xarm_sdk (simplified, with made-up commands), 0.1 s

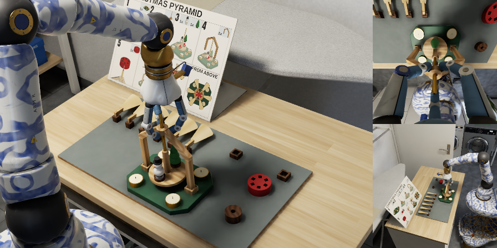R 436 -35 186, -4 2 -100, -66 -75 1, 22, tips 0 -16 145, 15 9 145, -20 12 146. Base. Camera -375 -594 959, 67 41 -61, 47 -88 -8
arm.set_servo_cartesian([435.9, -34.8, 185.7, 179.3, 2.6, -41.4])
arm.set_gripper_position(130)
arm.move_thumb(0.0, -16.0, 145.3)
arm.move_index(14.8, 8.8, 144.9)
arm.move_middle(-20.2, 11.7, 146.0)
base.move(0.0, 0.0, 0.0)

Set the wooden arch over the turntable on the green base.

arm.set_servo_cartesian([435.8, -34.9, 183.1, 179.3, 2.5, -41.3])
arm.set_gripper_position(41)
arm.move_thumb(-1.0, -4.9, 139.7)
arm.move_index(-0.2, 4.8, 137.9)
arm.move_middle(1.0, -0.9, 134.0)
base.move(-0.1, -0.1, 0.0)
